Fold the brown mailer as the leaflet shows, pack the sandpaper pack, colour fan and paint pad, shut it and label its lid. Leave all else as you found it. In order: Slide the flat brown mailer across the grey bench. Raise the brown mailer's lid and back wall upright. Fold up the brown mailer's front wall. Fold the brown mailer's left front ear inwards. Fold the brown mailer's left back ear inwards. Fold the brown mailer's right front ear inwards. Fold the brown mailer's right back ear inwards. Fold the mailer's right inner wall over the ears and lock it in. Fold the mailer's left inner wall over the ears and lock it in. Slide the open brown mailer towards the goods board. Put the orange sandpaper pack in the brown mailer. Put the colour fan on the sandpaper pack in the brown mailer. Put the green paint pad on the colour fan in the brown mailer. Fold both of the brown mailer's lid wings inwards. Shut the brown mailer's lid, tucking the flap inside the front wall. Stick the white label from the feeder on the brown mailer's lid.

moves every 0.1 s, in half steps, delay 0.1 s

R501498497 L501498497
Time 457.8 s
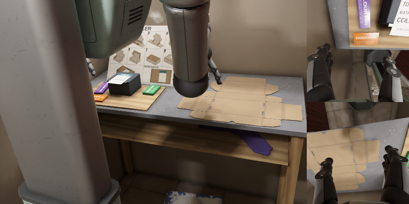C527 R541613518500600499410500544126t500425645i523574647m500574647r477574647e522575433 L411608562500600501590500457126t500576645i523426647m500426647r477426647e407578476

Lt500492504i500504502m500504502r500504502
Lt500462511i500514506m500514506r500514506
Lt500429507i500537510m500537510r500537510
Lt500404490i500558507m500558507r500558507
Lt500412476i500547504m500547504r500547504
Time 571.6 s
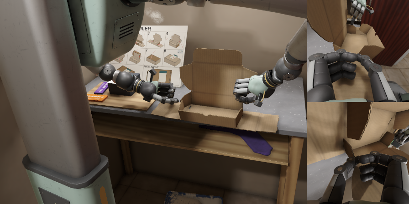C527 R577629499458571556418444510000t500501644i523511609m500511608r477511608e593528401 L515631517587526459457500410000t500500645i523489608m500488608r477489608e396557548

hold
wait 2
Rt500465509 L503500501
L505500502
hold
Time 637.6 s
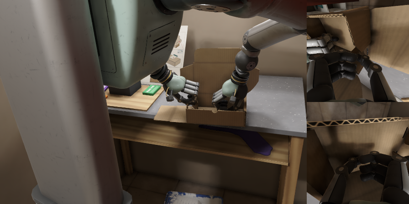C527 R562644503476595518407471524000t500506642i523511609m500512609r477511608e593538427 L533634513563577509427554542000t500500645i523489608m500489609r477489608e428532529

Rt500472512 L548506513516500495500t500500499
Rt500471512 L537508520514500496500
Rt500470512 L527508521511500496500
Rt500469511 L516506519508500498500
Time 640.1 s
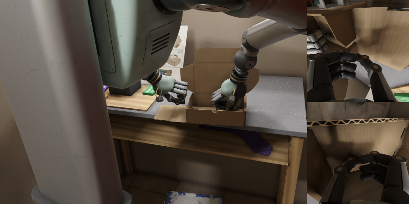C527 R561643504475595518407471524000t500502643i523511609m500512609r477511608e593538427 L521633516562577514425554538000t500500645i523489608m500489609r477489608e419531528

L457484458485466502500
L459492462488464503500
L462498464491464501500
Rt500469511 L466506467493464500500
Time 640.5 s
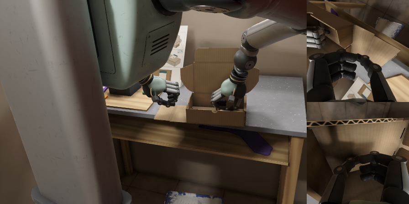C527 R561643504475595518407471524000t500501643i523511609m500512609r477511608e593538427 L511630508557579521418556511000t500500645i523489608m500489609r477489608e412532527

L468508470493464500500e497524490
L468510470494462501500e504526491
L471512471496462500500e504532488
L473512470496464500500e504534488
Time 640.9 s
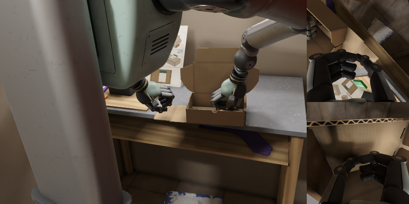C527 R561643504475595518407471524000t500501643i523511609m500512609r477511608e593538427 L503632502549581532418556485000t500500645i523489608m500489609r477489608e410537525

L471514471496464500500e506534487
L472522473495462499500e513536487
L474536476496466500500e522538487
L485560490498478501500e532534490
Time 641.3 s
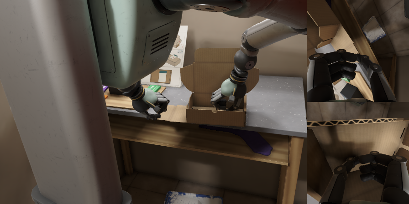C527 R561643504475595518407471524000t500501643i523511609m500512609r477511608e593538427 L496636496539582541426555460000t500500645i523489608m500489609r477489608e411544522

L496572505500490500500e533528492
L506550522e509518492
L514514538e483504494
L514502547498500501500e475498497
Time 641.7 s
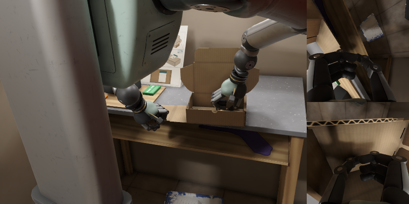C527 R561643504475595518407471524000t500502643i523511609m500512609r477511608e593538427 L496648498536583543429554455000t500500645i523489608m500489609r477489608e416551520

L514498543
L509488527
L502480508500500500500
L500476500
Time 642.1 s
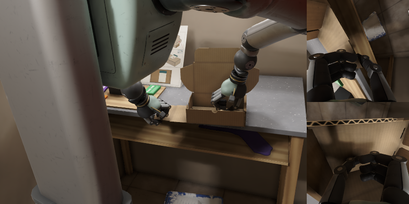C527 R561643504475595518407471524000t500502643i523511609m500512609r477511608e593538427 L498646506536583542429554455000t500500645i523489608m500489609r477489608e412550519

L503470501
L511454503500502500500
L519440505498506501500t500500499e480488502
L527434507498514501500
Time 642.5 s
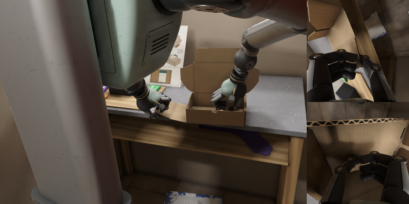C527 R561643504475595518407471524000t500501643i523511609m500512609r477511608e593538427 L499638506537583542429554456000t500501646i523489608m500489609r477489608e408548519

L537432511499518503500t500499499
L546436510498522504500e523492512
L553442508496526505500t500498499e542486519
L560450506495530508500t500497499e555482521
